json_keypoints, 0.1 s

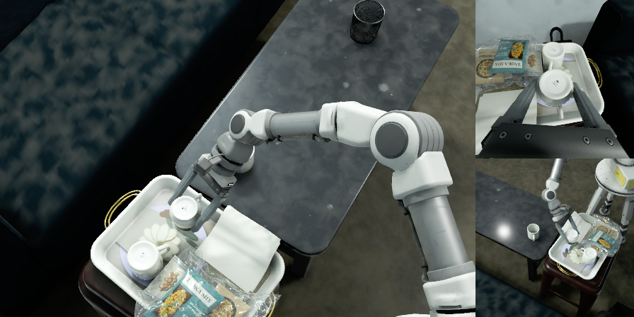R 471 369 147, -35 65 -67, 88 47 0, 69. Camera 19 337 1268, 44 -8 -89, -20 -98 -1
{"arm": {"points": [513.3, 291.0, 227.6, 431.8, 347.9, 147.0, 510.1, 390.1, 146.8]}}

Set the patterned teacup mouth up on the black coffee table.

{"arm": {"points": [516.2, 279.5, 232.3, 439.5, 337.0, 150.0, 509.4, 374.3, 149.1]}}
